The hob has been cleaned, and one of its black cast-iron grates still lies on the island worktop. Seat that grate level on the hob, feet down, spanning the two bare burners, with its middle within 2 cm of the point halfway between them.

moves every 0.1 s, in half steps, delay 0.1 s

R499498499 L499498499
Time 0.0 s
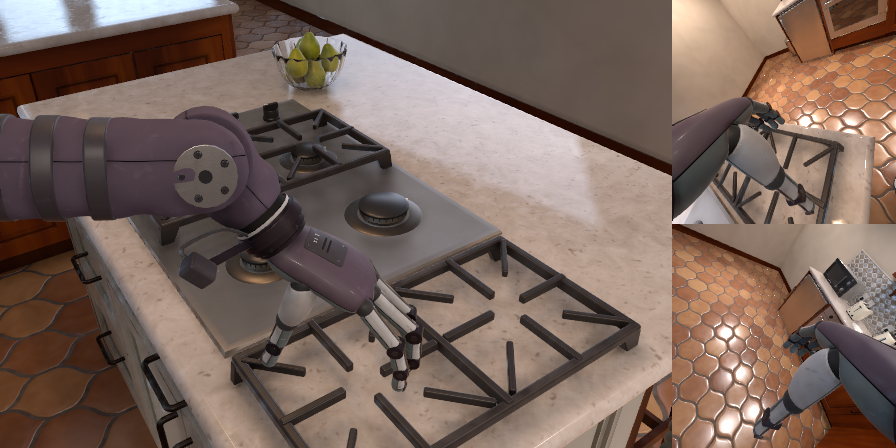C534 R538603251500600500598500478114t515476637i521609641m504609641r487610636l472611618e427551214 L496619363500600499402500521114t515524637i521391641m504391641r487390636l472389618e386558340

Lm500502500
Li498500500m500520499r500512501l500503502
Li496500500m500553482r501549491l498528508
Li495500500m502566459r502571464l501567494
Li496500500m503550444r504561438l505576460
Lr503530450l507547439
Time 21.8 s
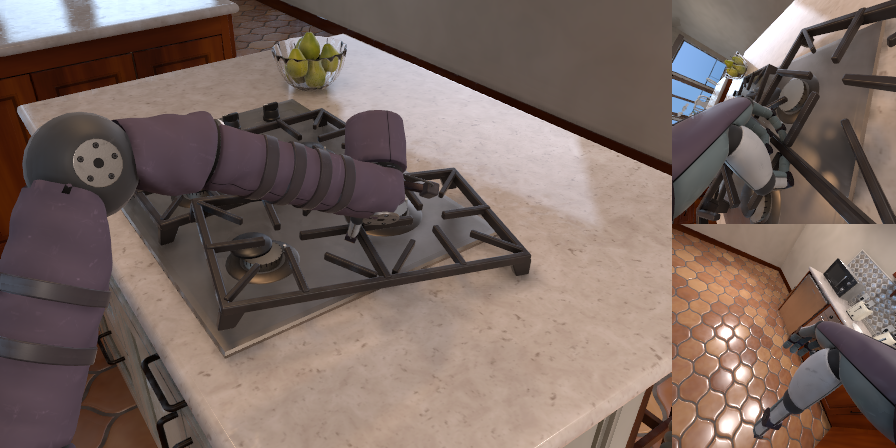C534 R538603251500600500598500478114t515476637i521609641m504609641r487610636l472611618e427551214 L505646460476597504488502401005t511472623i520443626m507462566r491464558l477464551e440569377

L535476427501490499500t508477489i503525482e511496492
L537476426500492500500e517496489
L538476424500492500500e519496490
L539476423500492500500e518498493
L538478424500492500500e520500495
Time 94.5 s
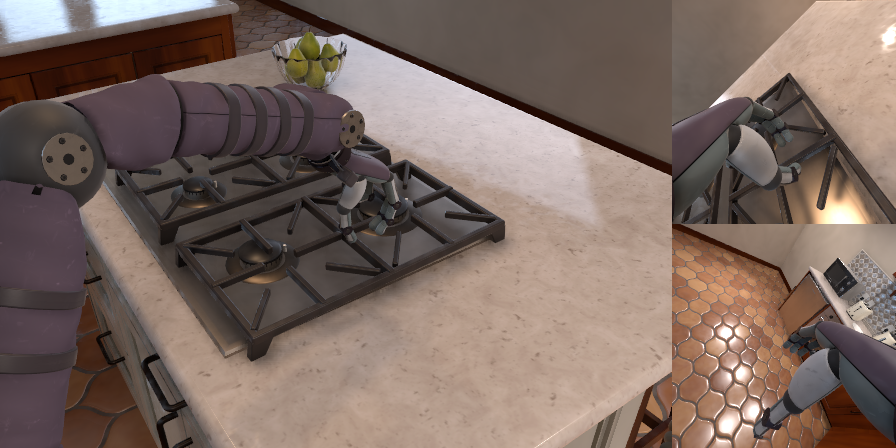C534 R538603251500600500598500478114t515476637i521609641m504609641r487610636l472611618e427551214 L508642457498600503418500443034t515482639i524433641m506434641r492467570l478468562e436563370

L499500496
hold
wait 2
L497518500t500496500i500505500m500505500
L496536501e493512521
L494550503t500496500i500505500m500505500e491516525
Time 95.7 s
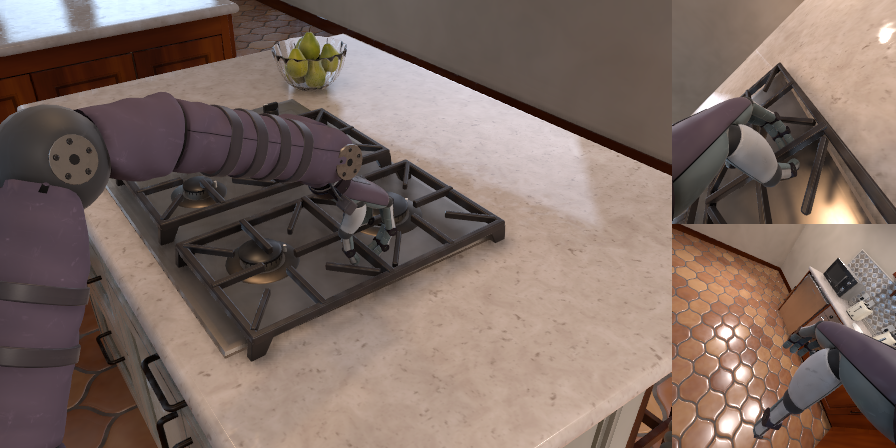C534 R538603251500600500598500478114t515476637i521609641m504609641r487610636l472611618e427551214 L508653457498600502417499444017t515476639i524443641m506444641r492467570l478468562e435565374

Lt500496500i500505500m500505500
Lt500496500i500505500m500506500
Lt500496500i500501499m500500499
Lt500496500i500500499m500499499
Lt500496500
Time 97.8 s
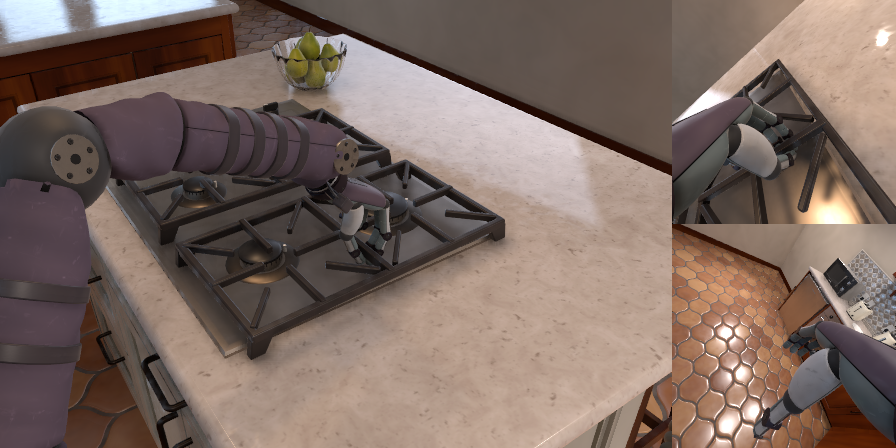C534 R538603251500600500598500478114t515476637i521609641m504609641r487610636l472611618e427551214 L507654457499600498417498444000t516462638i525451641m504455639r491465558l477465552e434566375

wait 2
L500468503
L500462506
L496456510
L491458514
L487464518
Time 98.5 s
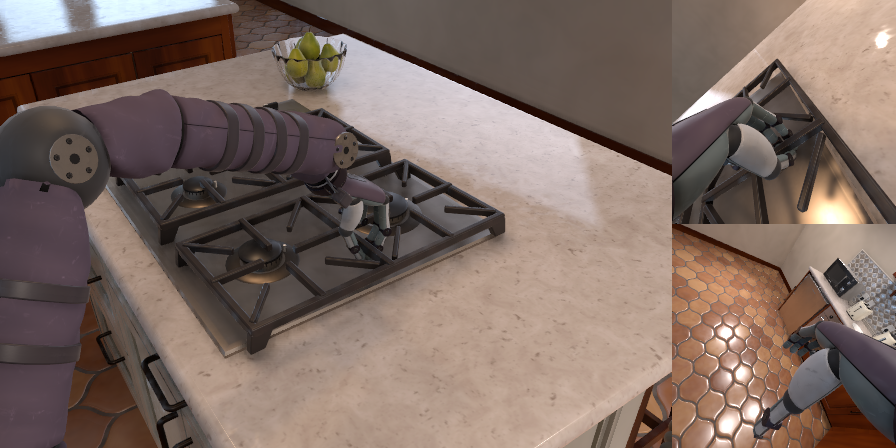C534 R538603251500600500598500478114t515476637i521609641m504609641r487610636l472611618e427551214 L507652457499600497417498444000t516462638i524451640m504455639r491463557l477465552e434566375

L483456520504502499500
L481460521
L481464521504502499500
L484472518
L487478515t502473488i495516493m501513492
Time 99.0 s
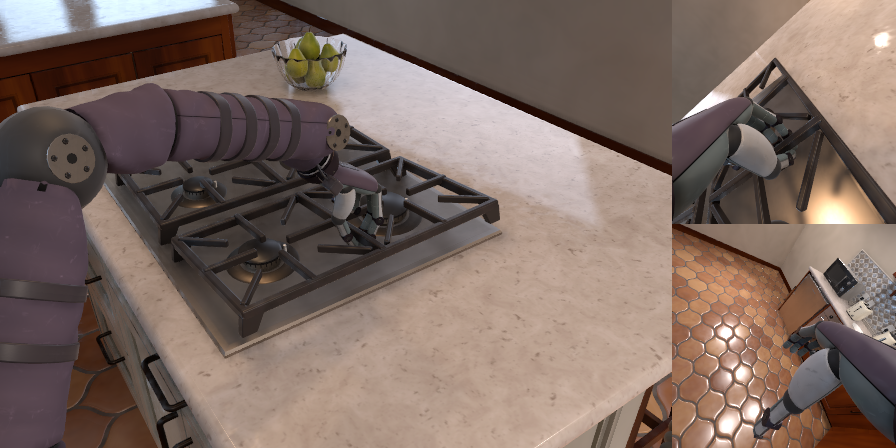C534 R538603251500600500598500478114t515476637i521609641m504609641r487610636l472611618e427551214 L504649460499600498416498445000t517461638i524451640m504454640r491463557l477465552e433567376

L490476515503500497500
L491474511
hold
Lt502473487i496518491m498514491
L500476503
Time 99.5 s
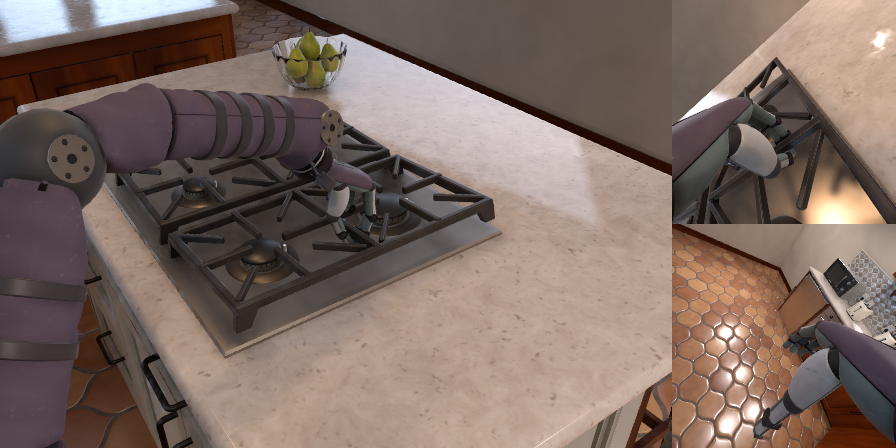C534 R538603251500600500598500478114t515476637i521609641m504609641r487610636l472611618e427551214 L502649462499600497416498445000t517460638i523450641m508454640r491463557l477465552e432568377

hold
hold
L497484503503502500500
L493488507
L489490508
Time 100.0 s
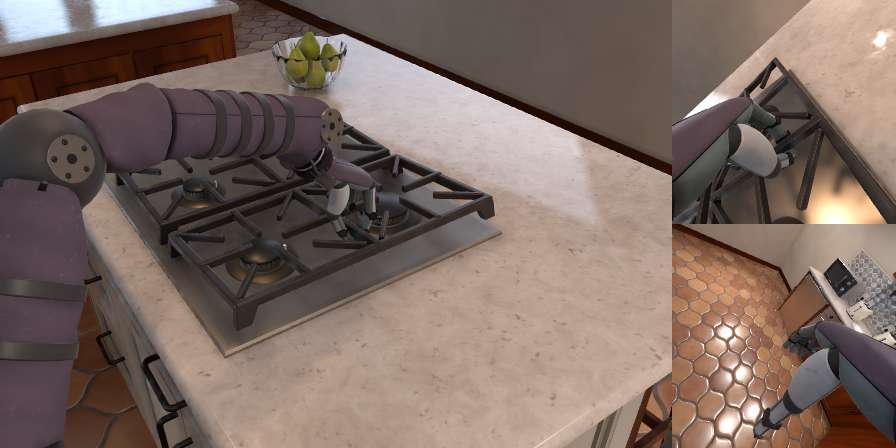C534 R538603251500600500598500478114t515476637i521609641m504609641r487610636l472611618e427551214 L502649463499600498416498446000t517460638i522451641m509454640r491463557l477465552e432568377

L486494511503500500500
L486494511
L487496510504500499500
L491496506
L493496501
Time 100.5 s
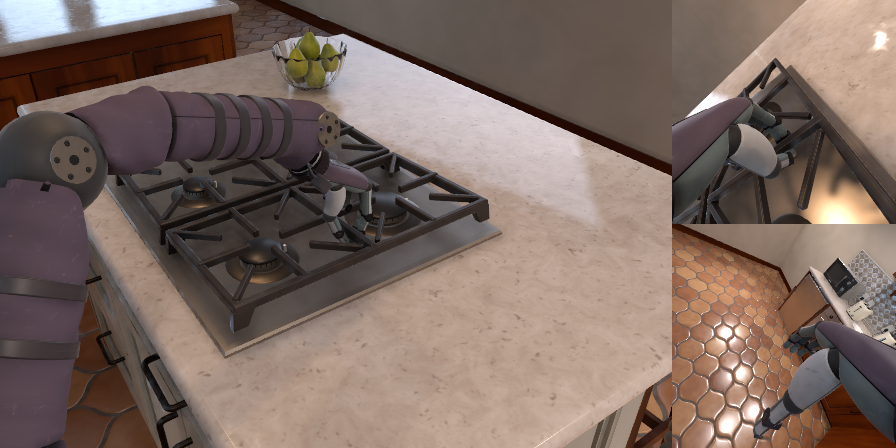C534 R538603251500600500598500478114t515476637i521609641m504609641r487610636l472611618e427551214 L501651465499600500416499446000t518460638i522451641m509454640r491463557l477465552e431569379

L496496499
L497494497
hold
hold
hold
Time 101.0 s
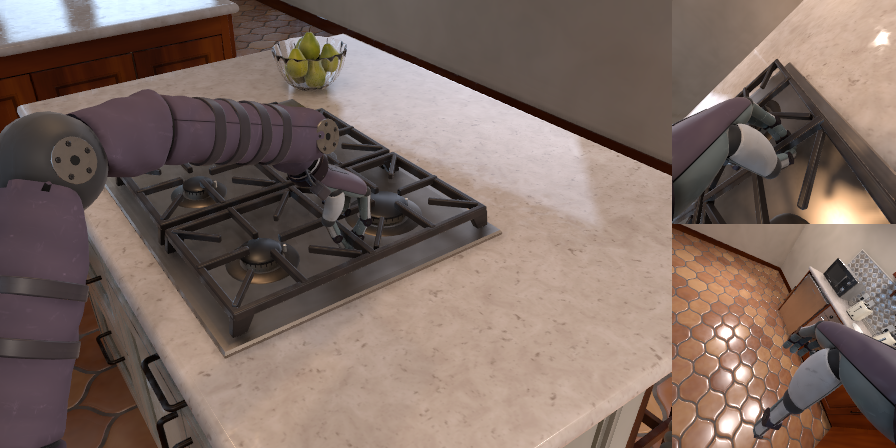C534 R538603251500600500598500478114t515476637i521609641m504609641r487610636l472611618e427551214 L500653466499600500416499446000t518460638i522451641m509454640r491463557l477465552e431569379

hold
L497496500t500486495i499509496m498507496
Lt500501500i500501500m500501500
Lt500502500i500498500m500498500
Lt500504500i499496500m501496500
L497494497t499510500i499490499m501486499r500502503l500501502
Lt498522500i500485498m500478499r500502506l501503506
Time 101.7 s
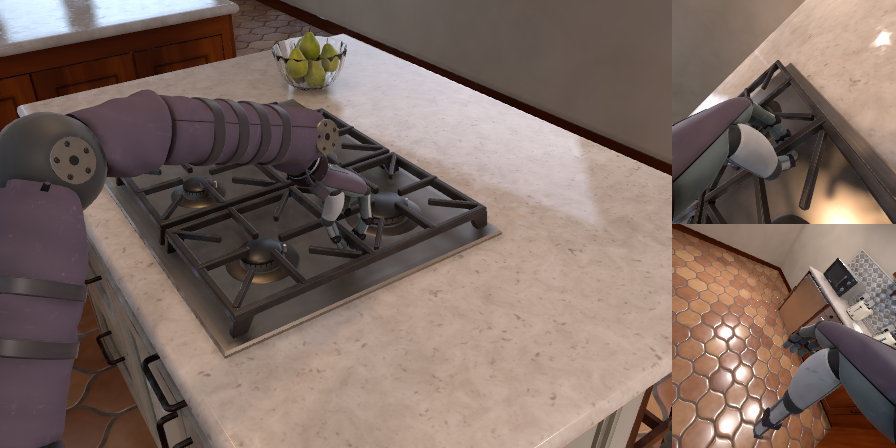C534 R538603251500600500598500478114t515476637i521609641m504609641r487610636l472611618e427551214 L500653466499600501416500446002t518465639i522447642m509450641r491463557l477465552e431569379

Lt497520500i501487499m499479498r500502506l501503507
Lt498511501m497488500r500501507l501502507
Lm497499501r500502506
L497500497m498504501r500502505l500500503
Lr500502503
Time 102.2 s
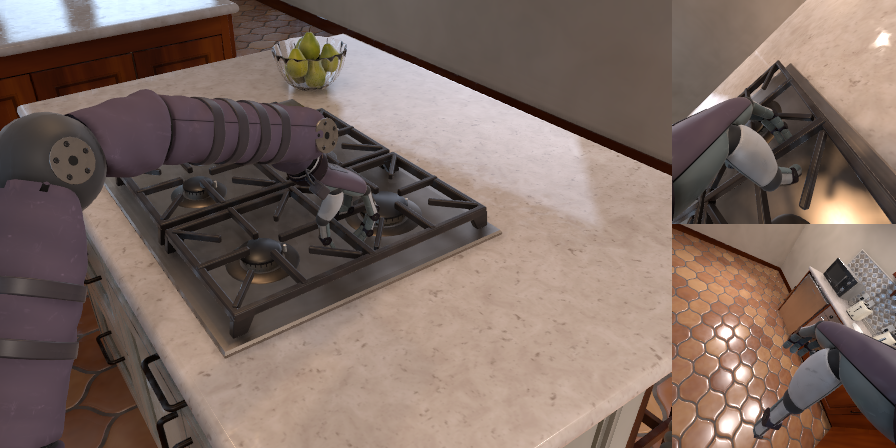C534 R538603251500600500598500478114t515476637i521609641m504609641r487610636l472611618e427551214 L500653466499600501416500446038t515484640i523432640m506429640r491467568l478468561e431569379

hold
L497486497r500500501
L497462497
L497434497500498500500
L494412497500494500500
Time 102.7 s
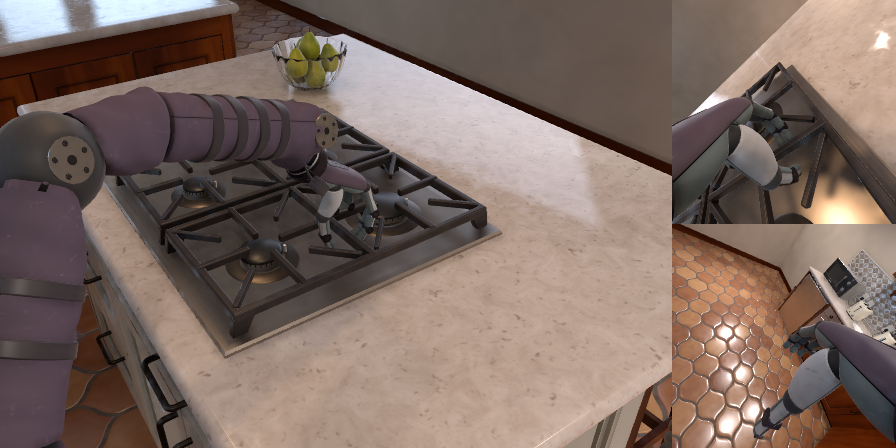C534 R538603251500600500598500478114t515476637i521609641m504609641r487610636l472611618e427551214 L500650466499600500416500446037t515484640i523432640m506432640r491468570l478468562e431569379

L487406493500482500500
L478410485500470500500e522460440
L466424474500460500500
L457434467500458500500
L448440464500456500500
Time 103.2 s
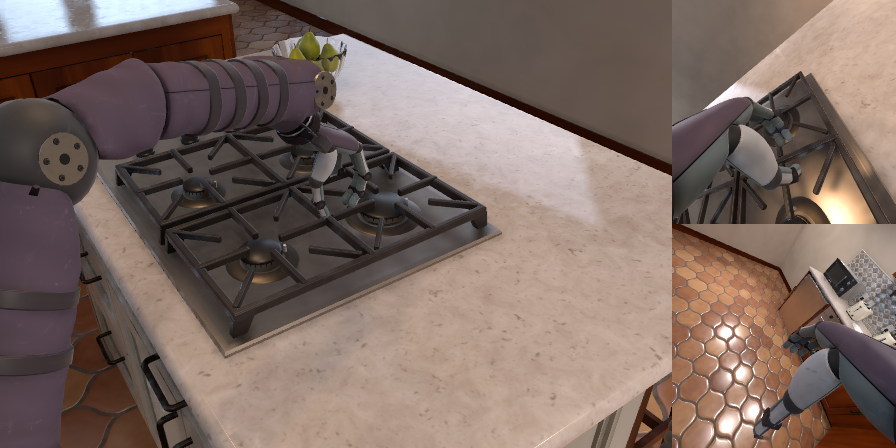C534 R538603251500600500598500478114t515476637i521609641m504609641r487610636l472611618e427551214 L497632463499600500427500432037t515484640i523432640m506432640r491468570l478468562e435562368

L444444462500456500500
L445446461500456500500
L445446461500456500500
L448448461500456500500e505476428
L450450462500458500500e501480435
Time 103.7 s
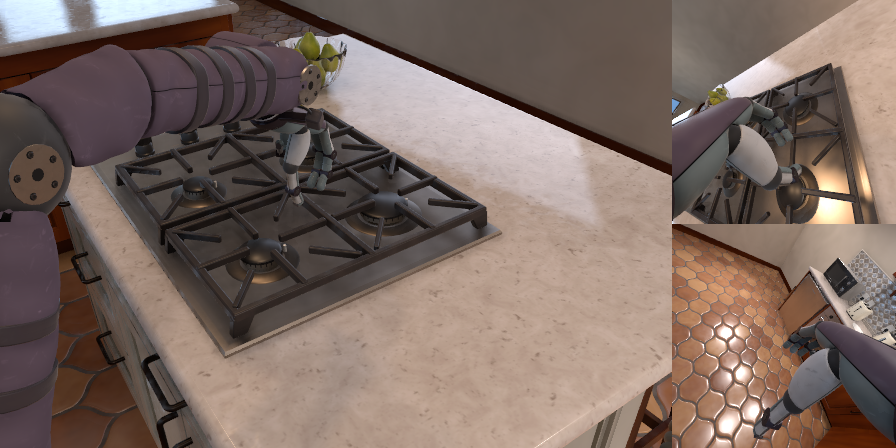C534 R538603251500600500598500478114t515476637i521609641m504609641r487610636l472611618e427551214 L486620455500600501453501412037t515484640i523432640m506432640r491468570l478468562e437553350

L457456467500464500500
L465464475500472500500
L476478484499482501500
L486488491
hold
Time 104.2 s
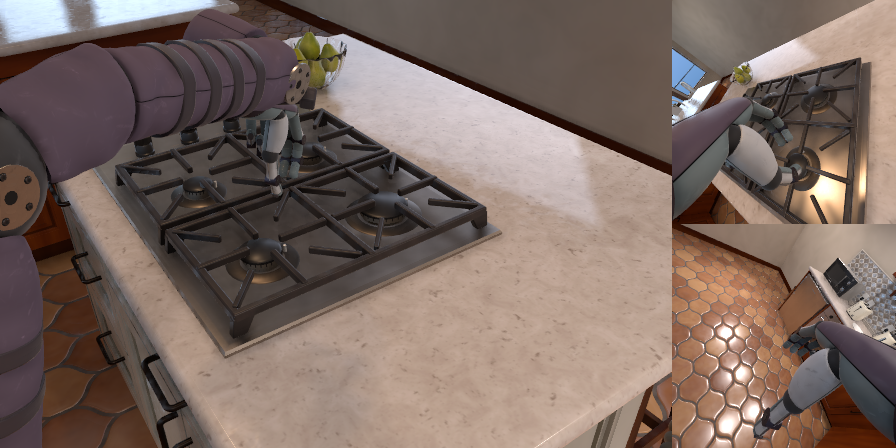C534 R538603251500600500598500478114t515476637i521609641m504609641r487610636l472611618e428551214 L478613449500600500475500403037t515484640i523432640m506432640r491468570l478468562e438550338

hold
hold
hold
hold
hold
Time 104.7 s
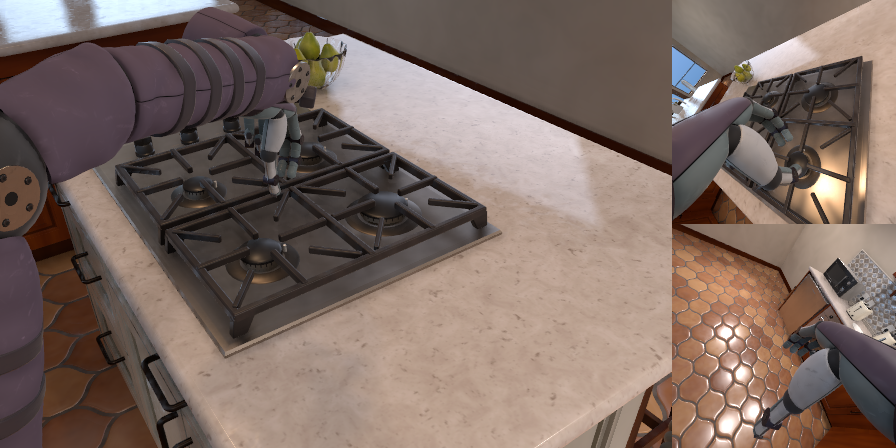C534 R538603251500600500598500478114t515476637i521609641m504609641r487610636l472611618e427551214 L478613449500600500475500403037t515484640i523432640m506432640r491468570l478468562e438550338

hold
hold
hold
hold
hold
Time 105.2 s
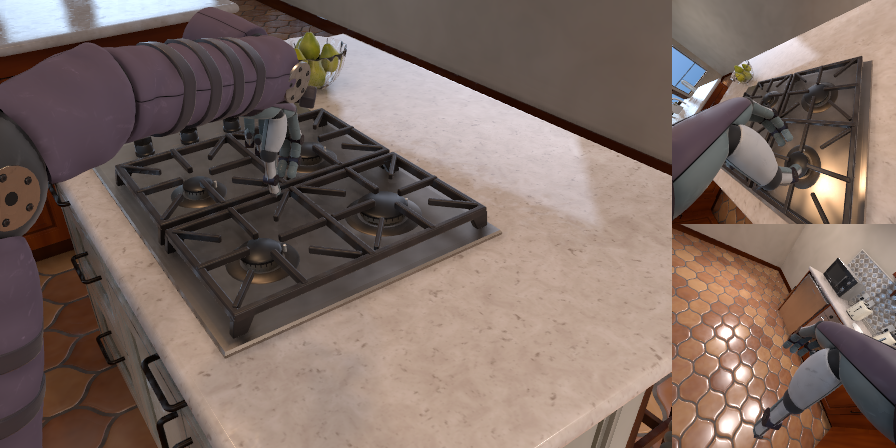C534 R538603251500600500598500478114t515476637i521609641m504609641r487610636l472611618e427551214 L478613449500600500475500403037t515484640i523432640m506432640r491468570l478468562e438550338

done
